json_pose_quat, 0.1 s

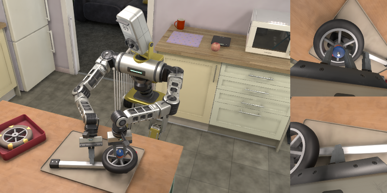R 643 25 46, 55 35 -76, 54 -84 0, 0. L 583 150 112, 0 0 -100, 59 -81 0, 34. Base. Camera 1440 645 1118, -76 -33 -56, -42 91 4
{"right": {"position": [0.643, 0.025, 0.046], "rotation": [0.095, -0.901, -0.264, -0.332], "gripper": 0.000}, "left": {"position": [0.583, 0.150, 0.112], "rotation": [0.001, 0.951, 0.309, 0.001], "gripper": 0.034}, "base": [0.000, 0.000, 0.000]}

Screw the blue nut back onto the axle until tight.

{"right": {"position": [0.642, 0.025, 0.036], "rotation": [0.093, -0.904, -0.264, -0.322]}, "left": {"position": [0.584, 0.151, 0.111], "rotation": [0.001, 0.997, 0.083, 0.000], "gripper": 0.000}}
